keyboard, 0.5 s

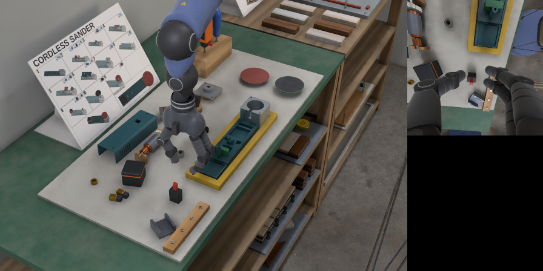R -52 1038 1167, 1 100 0, 89 -1 -45, 40, tips 0 -32 176, 15 31 178, -15 30 178. Base. Camera 1158, 0 63 77, 100 0 0

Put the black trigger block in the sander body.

> a22 f16 s28 e2
